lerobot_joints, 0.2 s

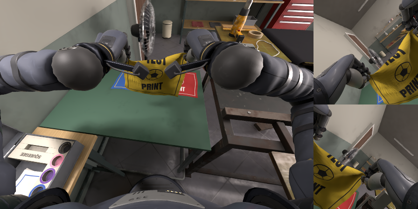R joints 82 39 -61 140 27 -101 67, 497 -104 347, 62 0 -79, 78 14 61, 0, tips 21 47 121, 17 59 126, 6 43 123, -13 47 122, -27 49 109. L joints 94 43 -73 140 31 -96 76, 497 104 345, 62 0 -79, -78 14 -61, 0, tips 15 -38 122, 22 -51 126, 3 -46 124, -13 -47 121, -28 -49 110. Torso joints 692. Base. Head 0 52. Camera 125 0 556, 62 0 -79, 0 -100 0
{"right_j1.pos": 82.5, "right_j2.pos": 39.4, "right_j3.pos": -60.9, "right_j4.pos": 139.6, "right_j5.pos": 27.5, "right_j6.pos": -101.0, "right_j7.pos": 66.9, "right_grip.pos": 0, "right_thumb_x.pos": 21.4, "right_thumb_y.pos": 47.1, "right_thumb_z.pos": 120.5, "right_index_x.pos": 17.4, "right_index_y.pos": 58.9, "right_index_z.pos": 125.9, "right_middle_x.pos": 6.0, "right_middle_y.pos": 42.5, "right_middle_z.pos": 123.2, "right_ring_x.pos": -12.9, "right_ring_y.pos": 46.7, "right_ring_z.pos": 121.9, "right_little_x.pos": -27.4, "right_little_y.pos": 48.9, "right_little_z.pos": 109.4, "left_j1.pos": 94.0, "left_j2.pos": 43.1, "left_j3.pos": -73.3, "left_j4.pos": 139.7, "left_j5.pos": 31.1, "left_j6.pos": -96.2, "left_j7.pos": 76.1, "left_grip.pos": 0, "left_thumb_x.pos": 14.5, "left_thumb_y.pos": -38.0, "left_thumb_z.pos": 122.3, "left_index_x.pos": 21.6, "left_index_y.pos": -50.5, "left_index_z.pos": 125.7, "left_middle_x.pos": 2.7, "left_middle_y.pos": -45.7, "left_middle_z.pos": 124.3, "left_ring_x.pos": -13.0, "left_ring_y.pos": -46.9, "left_ring_z.pos": 121.1, "left_little_x.pos": -27.9, "left_little_y.pos": -48.6, "left_little_z.pos": 109.6, "t1.pos": 692.1, "forward.pos": 0.0, "left.pos": 0.0, "turn_left.pos": 0.0, "pan.pos": 0.0, "tilt.pos": 52.0}

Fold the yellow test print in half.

{"right_j1.pos": 82.3, "right_j2.pos": 39.4, "right_j3.pos": -60.8, "right_j4.pos": 139.0, "right_j5.pos": 27.9, "right_j6.pos": -100.6, "right_j7.pos": 66.7, "right_grip.pos": 0, "right_thumb_x.pos": 19.8, "right_thumb_y.pos": 69.6, "right_thumb_z.pos": 107.3, "right_index_x.pos": 19.5, "right_index_y.pos": 37.6, "right_index_z.pos": 117.0, "right_middle_x.pos": 5.3, "right_middle_y.pos": 37.5, "right_middle_z.pos": 119.5, "right_ring_x.pos": -12.9, "right_ring_y.pos": 46.6, "right_ring_z.pos": 121.9, "right_little_x.pos": -27.3, "right_little_y.pos": 49.0, "right_little_z.pos": 109.4, "left_j1.pos": 93.7, "left_j2.pos": 43.1, "left_j3.pos": -73.4, "left_j4.pos": 139.2, "left_j5.pos": 31.3, "left_j6.pos": -95.8, "left_j7.pos": 75.9, "left_grip.pos": 0, "left_thumb_x.pos": 19.7, "left_thumb_y.pos": -67.1, "left_thumb_z.pos": 108.0, "left_index_x.pos": 18.6, "left_index_y.pos": -28.1, "left_index_z.pos": 114.6, "left_middle_x.pos": 5.4, "left_middle_y.pos": -37.1, "left_middle_z.pos": 119.3, "left_ring_x.pos": -12.9, "left_ring_y.pos": -47.6, "left_ring_z.pos": 121.1, "left_little_x.pos": -27.8, "left_little_y.pos": -48.6, "left_little_z.pos": 109.6, "t1.pos": 692.0, "forward.pos": 0.0, "left.pos": 0.0, "turn_left.pos": 0.0, "pan.pos": -0.2, "tilt.pos": 52.0}
